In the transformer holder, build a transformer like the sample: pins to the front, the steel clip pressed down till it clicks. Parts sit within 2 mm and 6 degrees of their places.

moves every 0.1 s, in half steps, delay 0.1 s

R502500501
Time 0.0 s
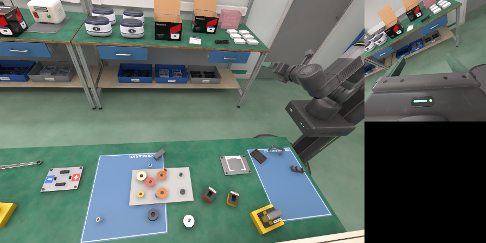C548 R623602441490541590595532496110e694521417

R501502496500498500500
R500504484498496499493
R497512464497492497500
R496520443495486495490
R496530419494482491500
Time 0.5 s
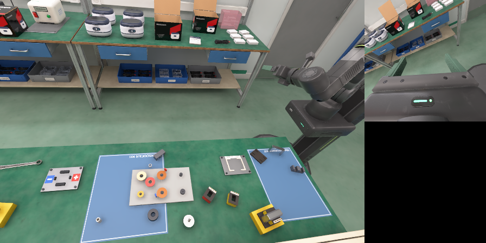C548 R622604433485544589596529502093e694521414

R495536398491478490491
R493542382491474488500
R495544377491472488491
R497544377490472486500
R497544377492472485495
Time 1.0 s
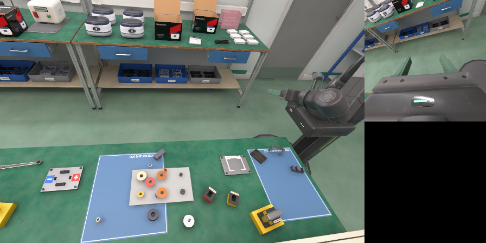C548 R621616402471553580596519523075e693527399

R495544375492472485500
R495544375492472485500
R495544375492472485500
R497544377494474485500
R496544381496474485500
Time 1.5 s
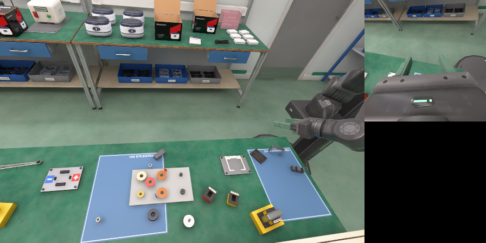C548 R621628367460561568589508546070e692537382

R496546389497476486497
R497548408495480489500
R497548431496484491500
R495542458499488494500
R496534483499492496500
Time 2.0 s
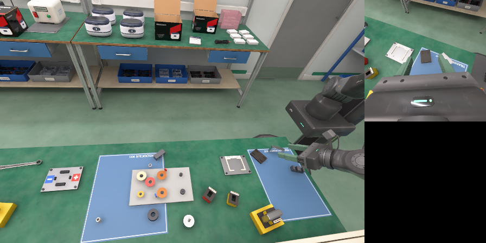C548 R620641344455567559580500560067e691548368

R497522497
R499512502
R501504504
hold
hold
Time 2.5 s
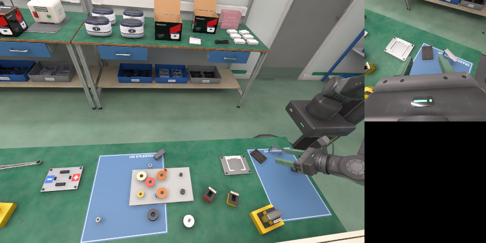C548 R619645344455568558579500561067e690550367

hold
hold
hold
R503496503
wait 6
R496506509
R490514519
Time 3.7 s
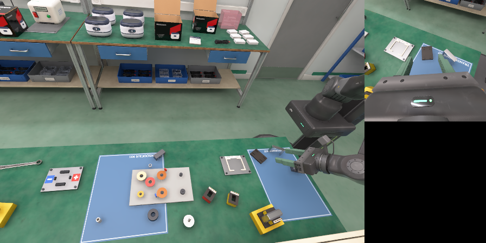C548 R619645345455568558579500561067e690550367

R481528532
R476540541
R473552546
R477558545500502500500
R482550534
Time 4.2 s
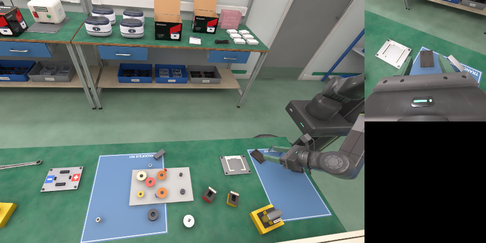C548 R612657355455567559579500561067e683553368

R489536521
R497520511
R500510506
hold
hold
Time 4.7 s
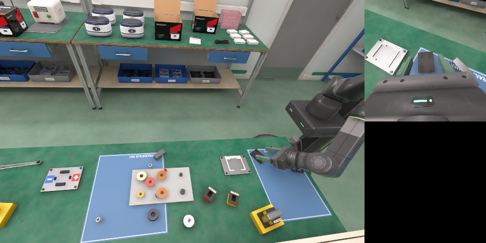C548 R611663358455567559580500561067e680556367

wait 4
R501508504
R500518506
R498520507
R498516507
R499514504
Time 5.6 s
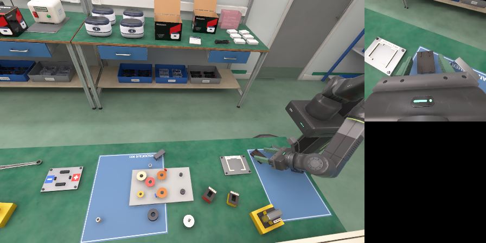C548 R610666358455567559580500561067e679559366

R499510504
R501504504
hold
hold
R500498502498500500476
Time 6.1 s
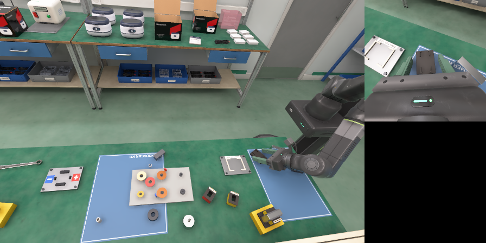C548 R610669359455567559580500561067e678560366

hold
hold
hold
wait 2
R502490501500498500492
R502480500
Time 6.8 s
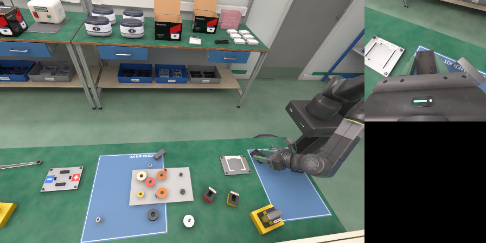C548 R610668359455568558580500561049e678559366

R500460500
R500442500
R498428500500498500500
R489424499500492500500
R471432493500478502500
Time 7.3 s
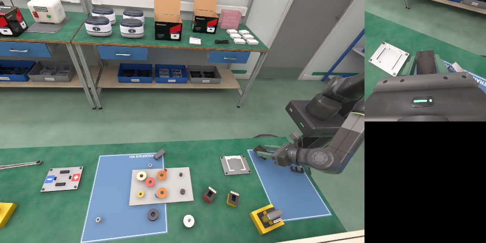C548 R609655358454568557578500563049e682550372

R451448488499462502500
R430466477499442502500
R413480467499428502500
R409492459500420502500
R415502458500418502500
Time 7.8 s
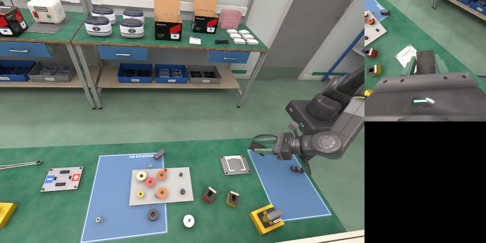C548 R591645352432567529540501592049e679544382

R433518464500428500500
R452536473500442500500
R473554484500462500500
R490566494500480498500
R500560498
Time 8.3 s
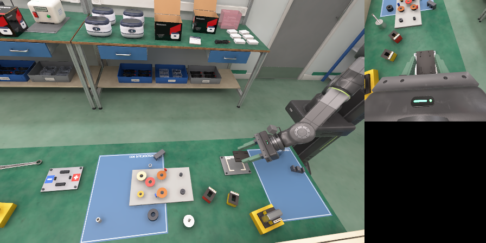C548 R577654344426567493490500599049e666549388

R502546501
R502526501
R503514503
hold
R500500502500498500500
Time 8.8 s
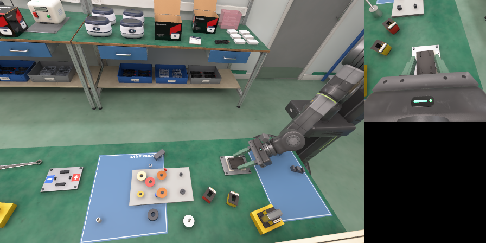C548 R577663344427568491488500599049e663553387

R500498502
hold
hold
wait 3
R500500502
R499502502500502500500
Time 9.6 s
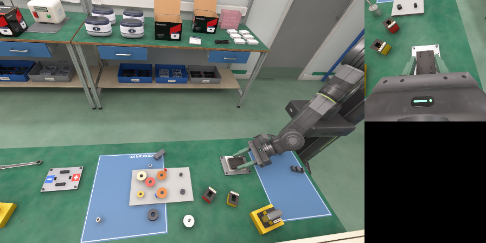C548 R577663344427568491487500599049e662553388

R499506502
R500508502
R500510502
R500510502
R502508501
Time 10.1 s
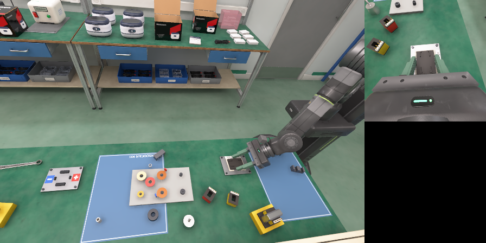C548 R577666344427568491488500599049e661555387

hold
hold
R500500502500500500514
hold
hold
hold
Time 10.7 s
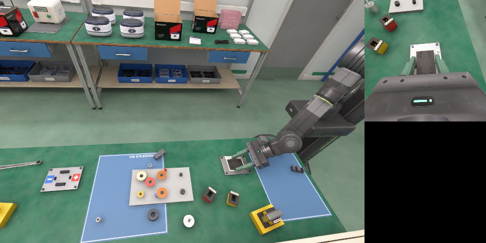C548 R577667344427568491488500599063e661556387

hold
hold
R505490503
R507480502
R511464503
R515450502
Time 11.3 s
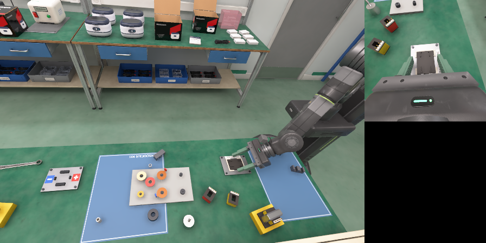C548 R578663344427568491488500599063e663553387

R525438502498502500500
R535432501498502500496
R556438500500504500500
R576452497500508500489
R597470494500512500500
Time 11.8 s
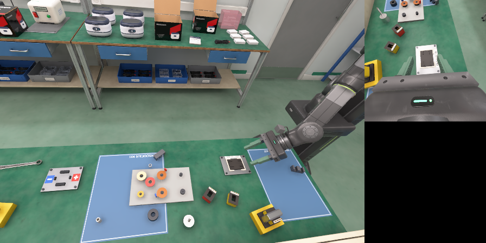C548 R590647344427568493491501600052e677540390

R614484493500514500494
R627494494500514500500
R632498493500516500495
R632498493500516500500
R632500493502516500500
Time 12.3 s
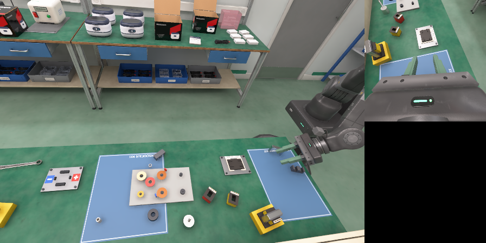C548 R624645342426567503505501600041e696533385

R629504496501516498500
R621510496500514498500
R595520498500512500500
R568532501502510500500
R536546503500508500500
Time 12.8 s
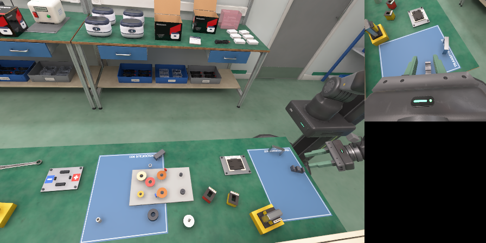C548 R653651341427567512517500599041e712533378

R511554503500504500500
R497548505
R493538504
R493524504
R497512503
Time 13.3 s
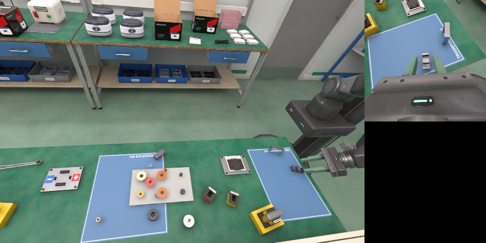C548 R652661342427567514518500598041e710540370

hold
R500500502
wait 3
R497508503
R493520504
R492524502
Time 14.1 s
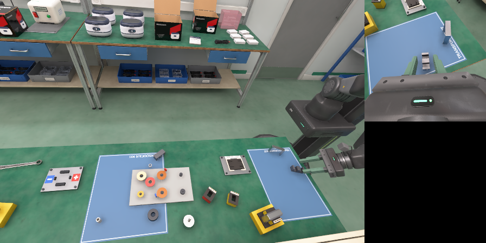C548 R652663342427567513518500598041e708541368

R494520501
R495514503
R497510503
R499506502
hold
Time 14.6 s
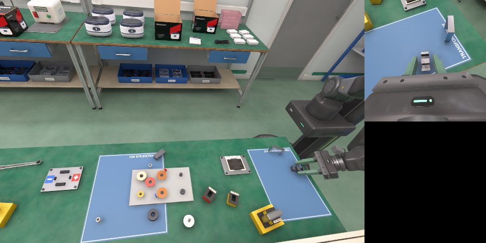C548 R650667342427567513518500598041e706544366

hold
R500498502500498500475
hold
hold
hold
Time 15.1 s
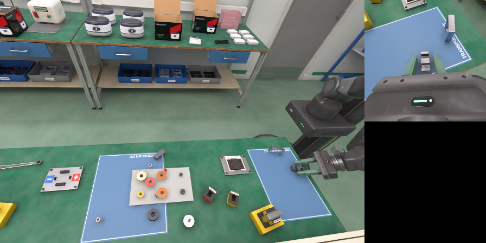C548 R650668342427567513517500598041e706544366

hold
hold
hold
hold
R500492502500500500491
R500480502
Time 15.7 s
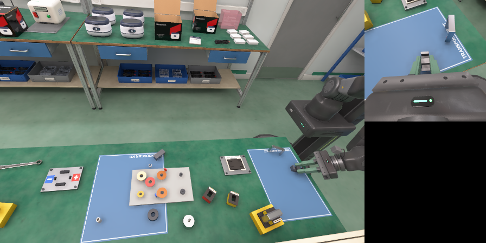C548 R650667342427567513517500598021e706544366

R500462500
R498448500
R496434501
R490426502
R471432501500498500500
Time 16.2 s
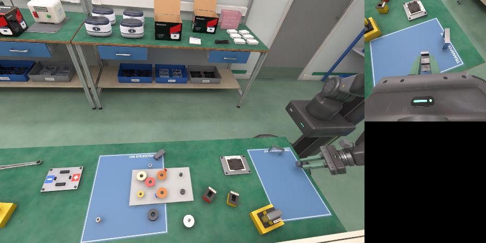C548 R649653342427568513517500599021e710535376

R449446501500494500500
R418464502498490500500
R396478504498488500500
R377490505500486500500
R371496506500484500500
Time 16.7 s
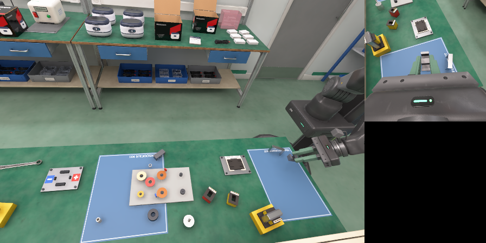C548 R625644342427568506508500600021e698532385

R368500507498484500500
R368500507499484502500
R370502507500484502500
R376506507500484500500
R395516508499486502500
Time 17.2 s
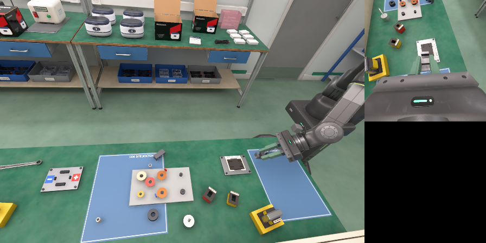C548 R590645343427568496494500600021e678539389

R419530506499490502500
R450544505500494502500
R472554503500496500500
R490550502
R499540502
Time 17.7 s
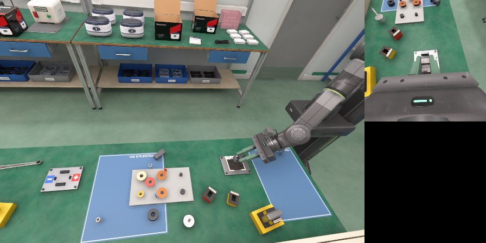C548 R576657344427568491488500599021e665549388

R504526501
R504512501
R503504503
hold
hold
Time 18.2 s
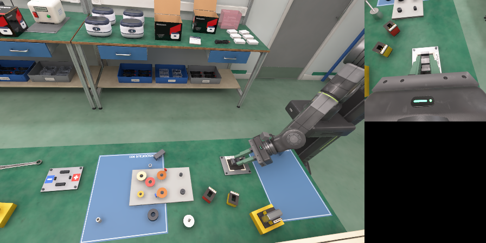C548 R577661344427568491488500599021e664552388

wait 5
R500500502500498500500
R500504500
R500508502
R502510501
R502510501
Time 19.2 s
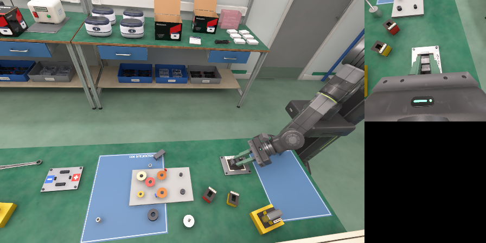C548 R577663344427568491487500599021e662553388

R502506501
hold
hold
R501500504500500500514
hold
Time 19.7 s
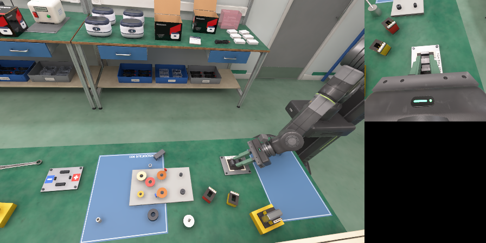C548 R577664344427568491487500599021e662553387

hold
hold
hold
hold
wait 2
R504490501
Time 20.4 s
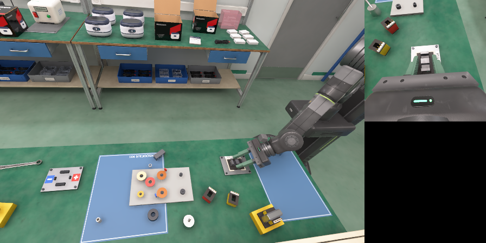C548 R577664344427568491487500599035e662554387

R507480502
R511464501
R513450501500498500503
R515440492502488501500
R510440481504476501508
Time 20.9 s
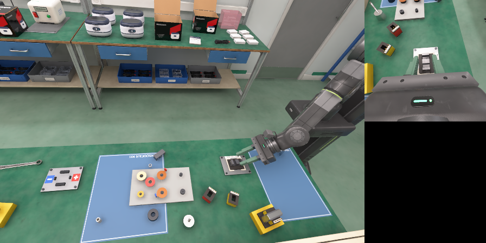C548 R579654343427568489484499599035e667547390

R498452459506456499500
R485468440503440497515
R472482423485444491500
R467490411469450483504
R467492411476440494500
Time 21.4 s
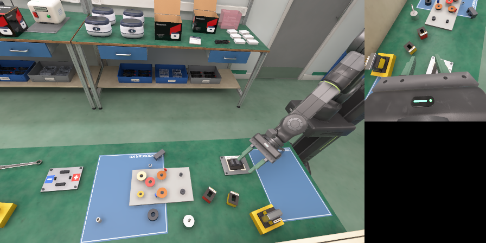C548 R575647325445569453442509581054e663548395

R469494421490426511500
R477504436499430519500
R482518453501444518500
R489530464499462513500
R491536473498476507500
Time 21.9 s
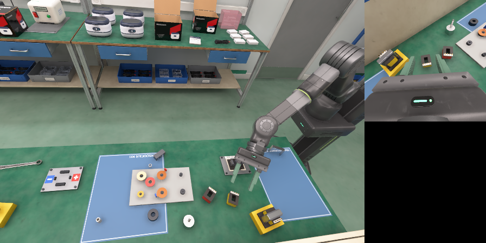C548 R569650309470562427408501539054e649564393

R496534483
R498528490499496502500
R501518496
R500508500
hold
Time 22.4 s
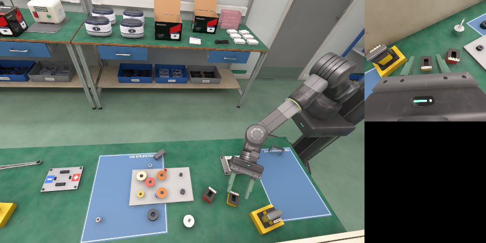C548 R568657306473561425406500533054e646570391

hold
R502498501
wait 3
R500508500
R499518496
R499522496
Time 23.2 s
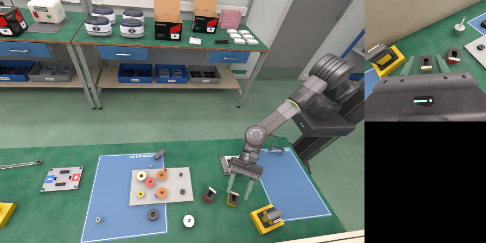C548 R567659305473561425406500534054e646572390

R499518496500502500500
R500516498
R501516498
R500512498
R500506500
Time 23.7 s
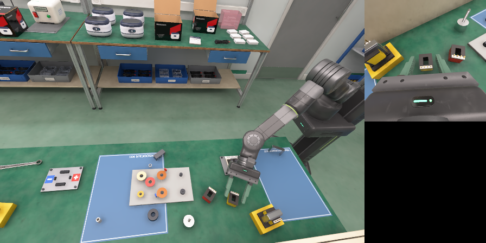C548 R567664304473561426406500534054e645576389

R500502502
R502500501
hold
R502498501500500500476
hold
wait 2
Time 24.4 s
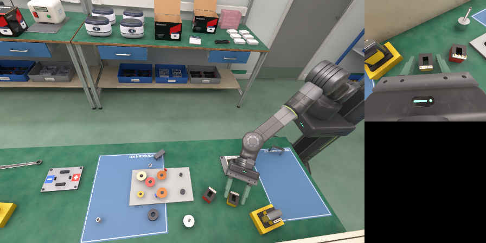C548 R567665304473561426406500534054e645576388

hold
hold
hold
R500496502500500500492
hold
hold
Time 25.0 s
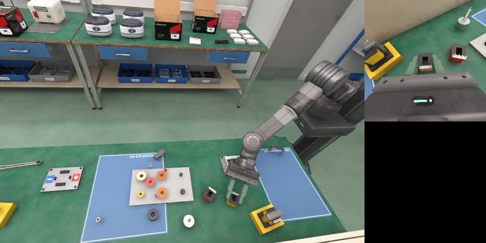C548 R567665304473561426406500534036e644577389

hold
R502488501
R502478501
R502460501
R500442502498498500500
R502426508
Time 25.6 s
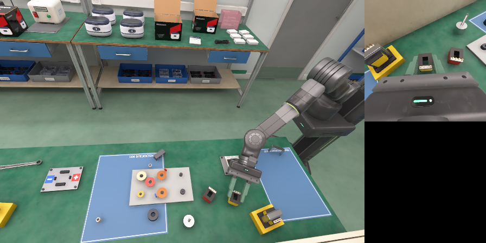C548 R567657304473561425406500534036e646572390

R506422517500494500500
R514432538502486500500
R520448561502478500500
R527468590500468500500
R536484608500460500500
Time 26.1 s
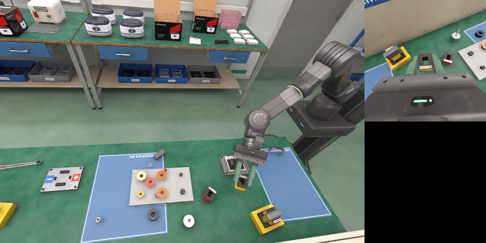C548 R571642316485562423402500519036e648561401

R539502614500460500500
R538514608498462499500
R530530583498470499500
R521542557500478498500
R514546530500488500500
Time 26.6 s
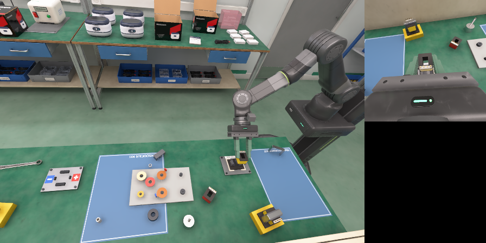C548 R578648341509561421401500489036e643560415

R507540513
R505526503
R502514501
hold
hold
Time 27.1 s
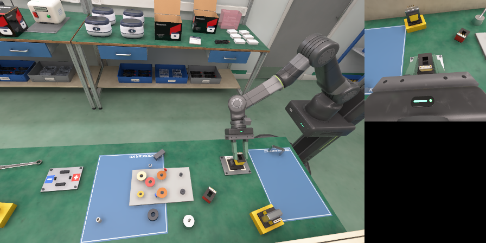C548 R579654342510561421401500487036e641564415

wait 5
R502500500
R502504500
R502508501
R502508501
R502508501
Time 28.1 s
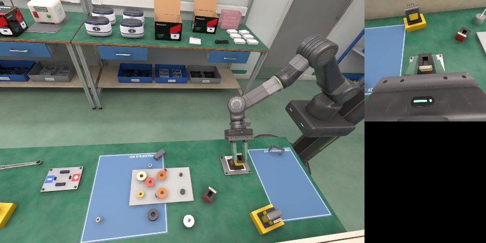C548 R579656342510561421401500487036e640564415

R502508501
R500510502
R500510502
R502508500
R502504500
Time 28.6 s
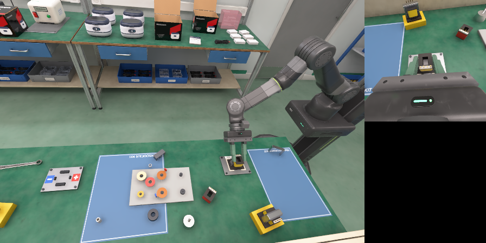C548 R579659342510561421401500487036e639566414

R502502501
hold
hold
hold
R500498502500500500514
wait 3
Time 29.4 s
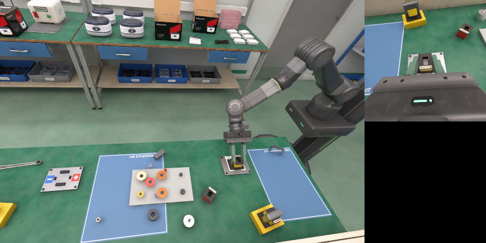C548 R579659342510561421401500487038e639567414

hold
hold
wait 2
R502490501
R501478506
R501460512
